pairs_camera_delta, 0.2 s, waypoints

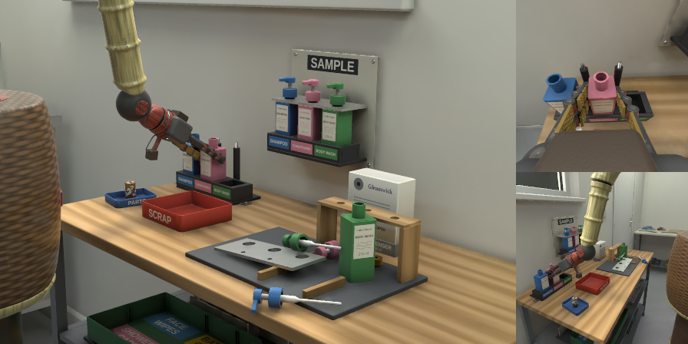R -122 -43 1931, 61 42 67, 67 18 -72, 49. Base. Camera 517, 1 -97 -23

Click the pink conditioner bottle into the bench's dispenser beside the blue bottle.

position x=-1 y=+10 z=-1 rotation rx=+0.1 ry=+0.0 rz=+0.0 grip=-10 | base forward=+0 left=+0 turn_left=+0.0
